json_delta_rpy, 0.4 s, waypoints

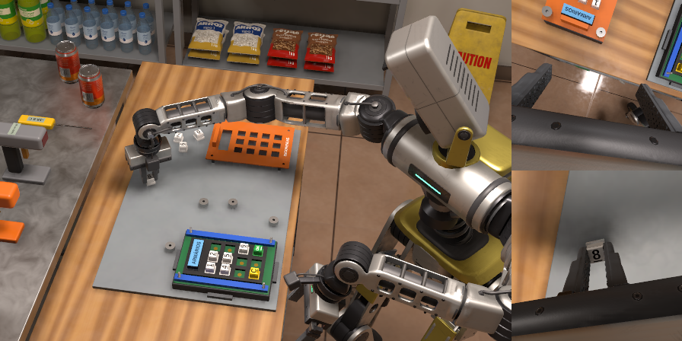R 464 -611 39, -3 -11 -99, -97 25 0, 19. L 540 64 234, 33 -27 -90, -64 -77 0, 110. Base. Camera 1146 654 1472, -45 -55 -70, -79 61 3

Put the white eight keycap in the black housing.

{"right": {"position": {"x": -4.3, "y": 72.8, "z": 58.0}, "rotation": {"roll": -0.2, "pitch": -0.2, "yaw": 11.2}, "grip": 0.00}, "left": {"position": {"x": -0.4, "y": 0.2, "z": 0.3}}, "base": {"forward": -0.3, "left": 0.0, "turn_left": 0.0}}
